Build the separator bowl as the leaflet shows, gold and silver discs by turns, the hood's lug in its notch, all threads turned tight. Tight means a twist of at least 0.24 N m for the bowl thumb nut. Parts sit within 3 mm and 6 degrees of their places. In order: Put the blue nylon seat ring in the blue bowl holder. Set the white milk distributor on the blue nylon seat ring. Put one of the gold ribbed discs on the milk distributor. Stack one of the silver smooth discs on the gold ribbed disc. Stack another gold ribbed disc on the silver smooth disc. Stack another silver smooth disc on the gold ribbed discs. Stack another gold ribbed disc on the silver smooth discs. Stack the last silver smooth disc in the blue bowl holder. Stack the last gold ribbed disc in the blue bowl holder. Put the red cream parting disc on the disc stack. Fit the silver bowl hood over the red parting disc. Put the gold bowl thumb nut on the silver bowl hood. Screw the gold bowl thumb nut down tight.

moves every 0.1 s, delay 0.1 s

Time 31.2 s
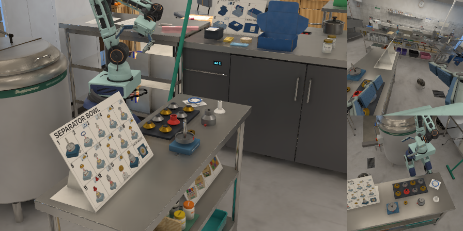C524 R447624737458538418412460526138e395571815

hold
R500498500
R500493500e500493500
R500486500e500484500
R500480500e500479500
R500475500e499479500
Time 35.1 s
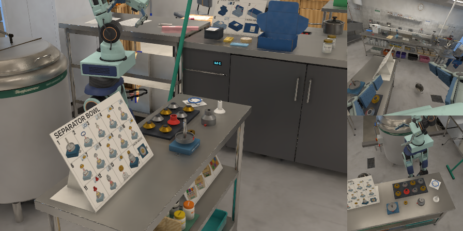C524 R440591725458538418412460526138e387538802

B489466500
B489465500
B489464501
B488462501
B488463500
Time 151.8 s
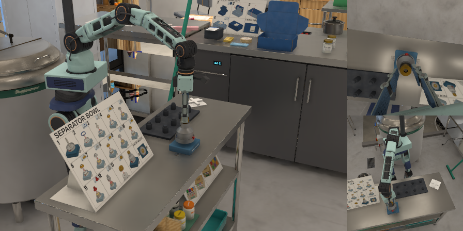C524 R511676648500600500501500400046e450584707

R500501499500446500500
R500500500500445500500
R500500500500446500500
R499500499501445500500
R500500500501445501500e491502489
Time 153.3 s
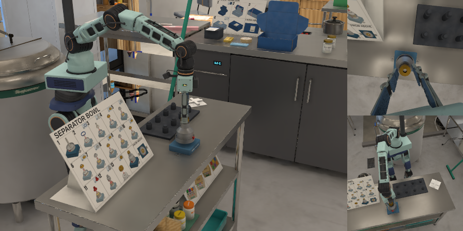C524 R511676647500600500510500600046e439584694

R500501500500445500500
R500500500501445500500
R500500500501446500500
R500500500500446500500e494505491
R500500500500446500500
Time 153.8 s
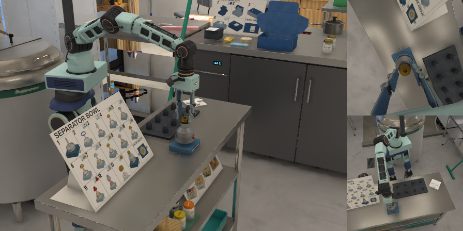C524 R511676647500600501419500559046e437586690

R500500500501445500500
R500500500501445500500
R500500501500445500500
R500500500500445500500
R500500500501449500500
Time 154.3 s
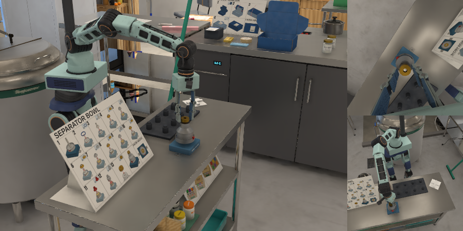C524 R511676647500600500413500451046e434589686

R500501500501468500500
hold
R500500500500499500500
R500500500500500500482
hold
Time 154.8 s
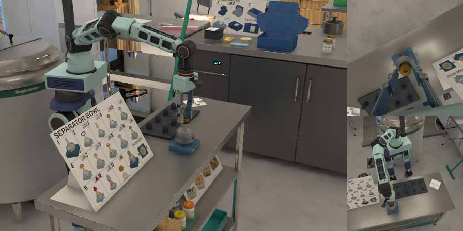C524 R511676647500600500438500421046e433590685

hold
hold
hold
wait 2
R501500501500500500490
hold
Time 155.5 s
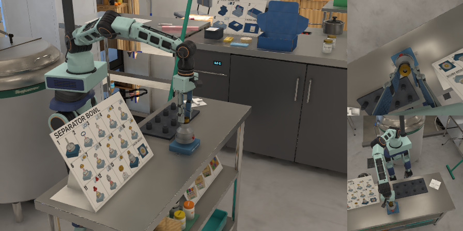C524 R510676647499600500438500421035e433590685

hold
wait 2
R501500501500524500500
R501500501499547500500
R501500501499554500500e502496504
R501500501499554500500
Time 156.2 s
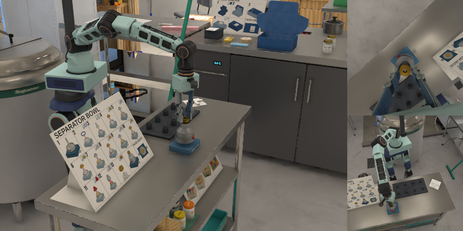C524 R510676647500600500415500448035e434589686

R501500500500555500500
R500500500500555500500
R500500500499555500500
R500500501499555500500
R500499501499555500500
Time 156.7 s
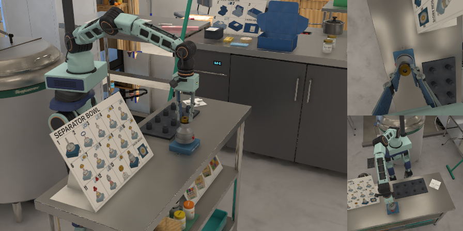C524 R511676647500600501407500537035e436587689

R499499501499554500500
R499499501499555500500
R499499501499555500500
R499499501500555501500
R499499501500554501500e505499506
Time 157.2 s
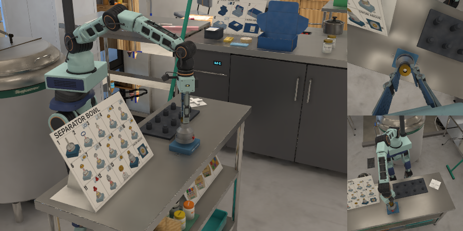C524 R511676647501600500497500600035e439584693

R499499501499554501500
R499499501499555500500
R499499502499554500500
R499499502500554501500
R499499502500555501500
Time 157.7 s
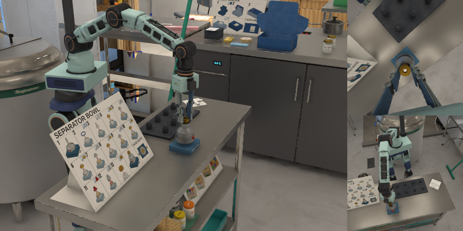C524 R511677647501600499585499553035e442583697

R500499502500554501500
R500499502499553500500
R500499502499554500500
R500499502500554500500
R500498502500554500500
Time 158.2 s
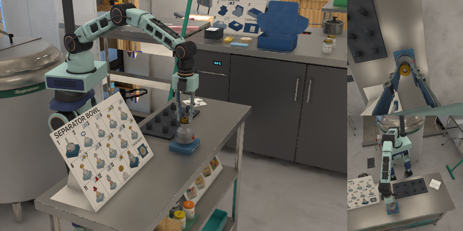C524 R511677647500600499593500463035e446583702

R500498501500555500500e504501505
R501498501499555500500
R501498501499554500500
R501498501499547500511
R501498501499508500500
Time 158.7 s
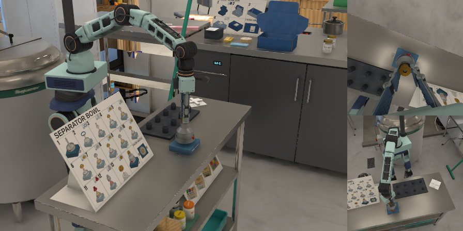C524 R510677647500600500504500400035e450584706

R500499501500467500500
R499501499500449500500
R499501499500446500500
R500500500500445500500
R500500500501445500500
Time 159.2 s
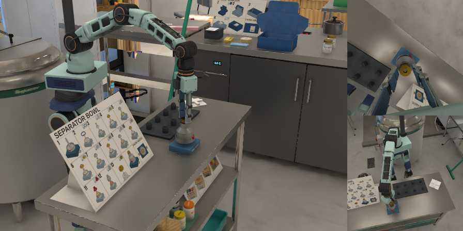C524 R511677647500600500550500413046e448583704

R500500500501445500500
R499500500501446500500
R500500500500446500500
R500500499500446500500
R500500500501446500500e492502489
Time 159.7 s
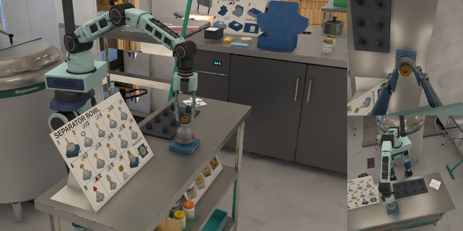C524 R511676647500600500600500500046e445583700

R500500500501445501500
R500500500500446500500
R500500501501446500500
R499500500501445500500
R500501500501445500500
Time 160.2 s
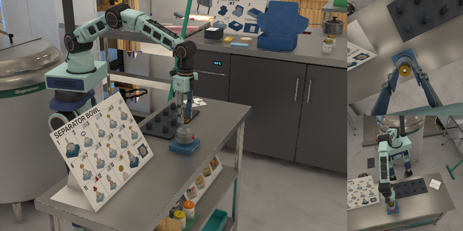C524 R511676647500600500550500586046e441584696

R500501500500445500500
R501500500500445500500
R500500500501446500500
R500500500501446500500e493506490
R500500500500446500500
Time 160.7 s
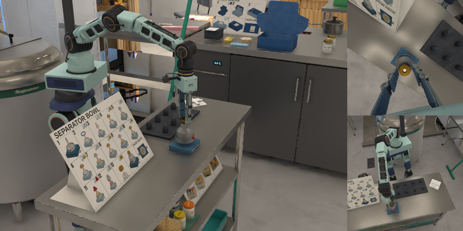C524 R511676647500600500459500591046e438585692

R500500500500446500500
R500501501501445500500
R500501500501445500500
R500500500501445500500
R501500501500446500500
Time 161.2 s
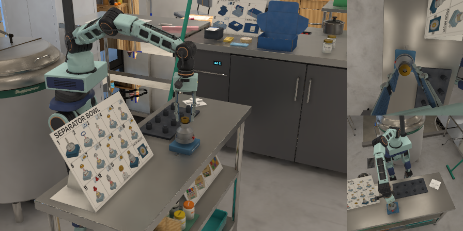C524 R511677647500600500400500501046e435588687

R500500500500446500500
R500500500501449500500
R500500499501468500500
hold
R500500500500499500500
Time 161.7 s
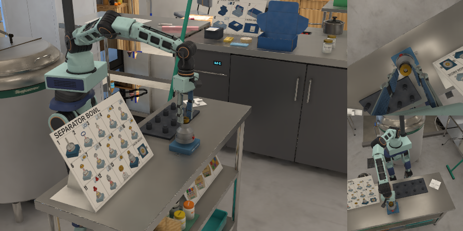C524 R511676647500600500435500424046e434590685

R500500501500500500482
hold
hold
hold
hold
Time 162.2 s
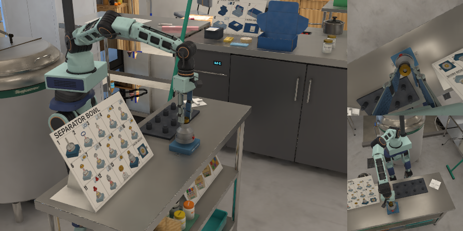C524 R510676647499600500438500422036e434590685

hold
hold
R501500501500500500490
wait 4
R501500501500523499500
R501500501499547499500e501496502
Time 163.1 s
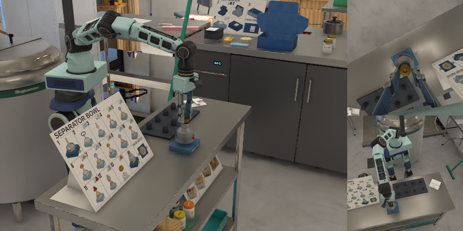C524 R510676647499600500438500422035e434590685

R501500501499554500500
R501500501500554500500
R501500501500555500500
R500500500500555500500
R500500500499554500500
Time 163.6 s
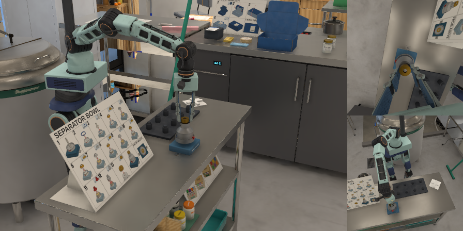C524 R511677647500600500400500507035e435588688

R500500501499555500500
R500500501499554500500
R500499501499554500500
R499499501499555500500
R499499501499552500500
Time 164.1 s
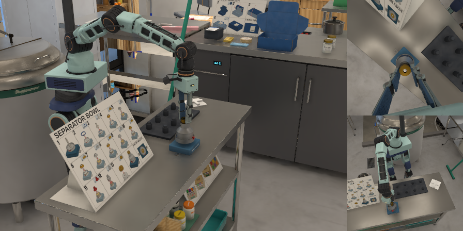C524 R511677647500600500456500590035e438585692

R499499501500542500500e502497504
R499499501500531500500
R499499501500525501500
R499499501500524501500
R499499501499524500500
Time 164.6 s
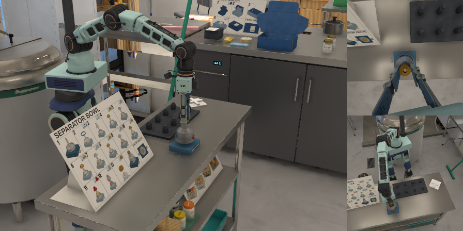C524 R511677647501600500528499596035e440584694

R499499502499524500500
R499499501500524501500
R499499501500524501500
R499499502500518500500
R499499502500512500500
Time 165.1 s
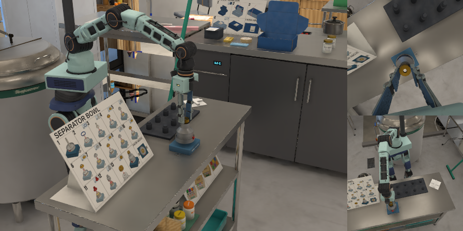C524 R511677647501600500567500574035e442584696

R500499502500509501500
R500499501500508501500
R500499501500508500500
R500499501500509500500
R500499501500509500500
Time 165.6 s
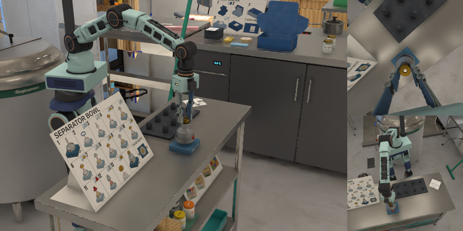C524 R511677647500600500578500562035e442583697

R500499501500509500500
R500499501500509500500
R500499501500508500500
R500499500500508500500
R500499500500510499500
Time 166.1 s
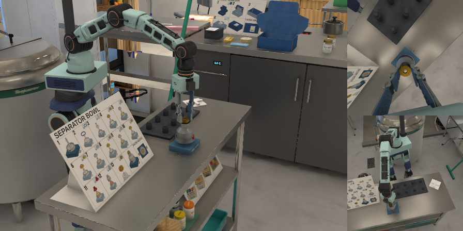C524 R511677647500600500588500548035e443583698

R500499500500515499500
R500499500500521500500
R500499500500524501500
R500499500499524501500
R500500500500497500500
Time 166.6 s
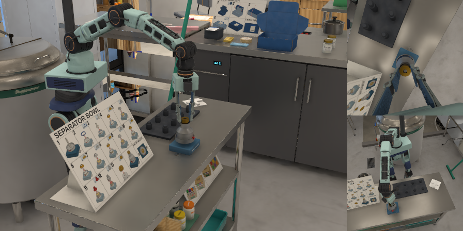C524 R511677647500600500598500518035e444583699

R500500500
hold
hold
hold
R500500500500510499500
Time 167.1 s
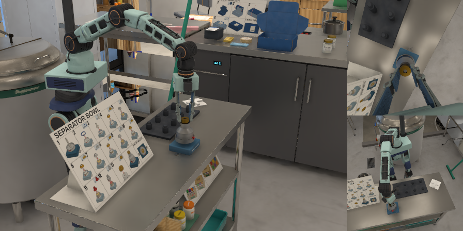C524 R511677647500600500598500520034e444583699

R500500500500519499500
R500500500500515500500
hold
R500500500500502500500
hold
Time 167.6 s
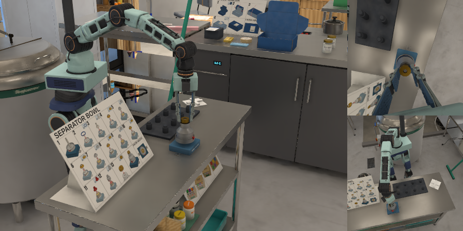C524 R511677647501600500600499503035e444583700

hold
R500500500500524500500
R500500500499548500500
R500500500499554500500
R500500500499552500490
R500500500500536500486
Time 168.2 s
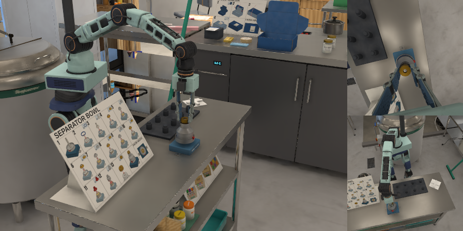C524 R511677647501600500586499449035e447583703

R499500500500520500500
R499499500500508500500
hold
hold
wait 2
R500499500500505500500
